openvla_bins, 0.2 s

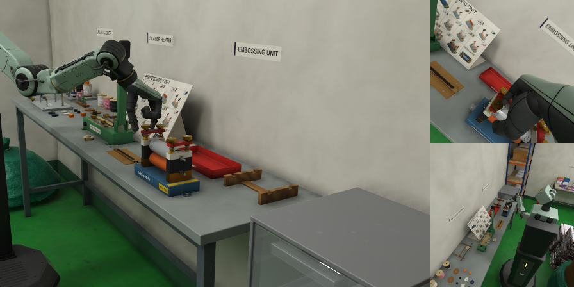R -235 -60 1520, -4 96 26, 76 -14 63, 24, tips 19 28 149, 19 89 150, 8 52 90, -14 49 79. Base. Camera 534, 3 -96 -26

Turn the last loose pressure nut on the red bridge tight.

116 130 119 128 128 128 50 128 128 128 128 127 128 128 128 128 128 128 128 128 128 128
